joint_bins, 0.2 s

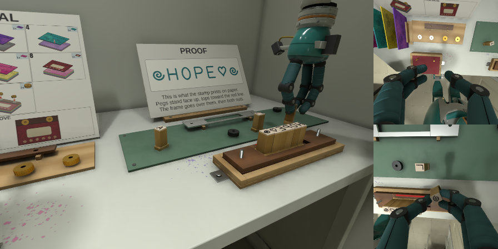R joints 120 99 -113 108 -73 68 -68, 429 -403 878, -4 8 -100, 7 -99 -8, 12, tips 0 -15 146, 12 16 147, -12 12 146. L joints 116 64 -62 109 -70 103 -15, 436 137 1057, 0 0 -100, 0 -100 0, 34, tips 0 26 145, 12 -25 146, -12 -25 146. Torso joints 421. Base. Camera 185 -39 990, 84 -39 -38, -42 -91 0

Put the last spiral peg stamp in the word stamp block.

131 127 125 132 128 135 56 0 128 128 128 128 128 128 128 128 128 128 128 128 128 128 128 128 69 128 128 128 128 128 128 128 128 128 128 128 128 128
